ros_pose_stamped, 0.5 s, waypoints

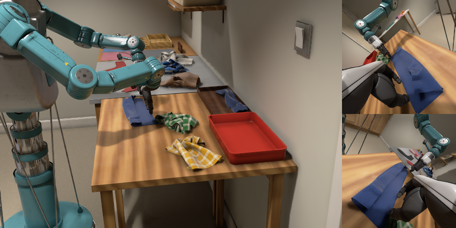R 516 -119 51, 6 0 -100, -8 100 0, 21, tips 15 22 124, 15 72 125, 7 44 74. L 505 124 57, 0 0 -100, -7 100 0, 21, tips 15 -21 125, 15 -72 125, 6 -43 74. Base. Camera 338 -1583 603, 17 92 -37, 98 -19 -3
right_pose: {position: {x: 0.5156, y: -0.1192, z: 0.0512}, orientation: {x: -0.039, y: 0.999, z: 0.001, w: 0.030}}
right_gripper: {position: 0.0209}
right_thumb: {thumb_x: 0.0148, thumb_y: 0.0221, thumb_z: 0.1242}
right_index: {index_x: 0.0151, index_y: 0.0720, index_z: 0.1254}
right_middle: {middle_x: 0.0065, middle_y: 0.0440, middle_z: 0.0739}
left_pose: {position: {x: 0.5052, y: 0.1235, z: 0.0565}, orientation: {x: 0.036, y: -0.999, z: 0.002, w: 0.001}}
left_gripper: {position: 0.0212}
left_thumb: {thumb_x: 0.0150, thumb_y: -0.0214, thumb_z: 0.1246}
left_index: {index_x: 0.0151, index_y: -0.0720, index_z: 0.1252}
left_middle: {middle_x: 0.0059, middle_y: -0.0432, middle_z: 0.0743}
base: {forward: 0.0000, left: 0.0000, turn_left: 0.000}

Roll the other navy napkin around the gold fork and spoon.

right_pose: {position: {x: 0.5213, y: -0.1172, z: 0.0153}, orientation: {x: -0.036, y: 0.999, z: 0.000, w: 0.000}}
right_gripper: {position: 0.0211}
right_thumb: {thumb_x: 0.0150, thumb_y: 0.0218, thumb_z: 0.1243}
right_index: {index_x: 0.0150, index_y: 0.0721, index_z: 0.1254}
right_middle: {middle_x: 0.0064, middle_y: 0.0436, middle_z: 0.0741}
left_pose: {position: {x: 0.5071, y: 0.1217, z: 0.0171}, orientation: {x: 0.041, y: -0.999, z: -0.002, w: 0.001}}
left_thumb: {thumb_x: 0.0151, thumb_y: -0.0213, thumb_z: 0.1245}
left_index: {index_x: 0.0146, index_y: -0.0715, index_z: 0.1251}
left_middle: {middle_x: 0.0057, middle_y: -0.0435, middle_z: 0.0742}
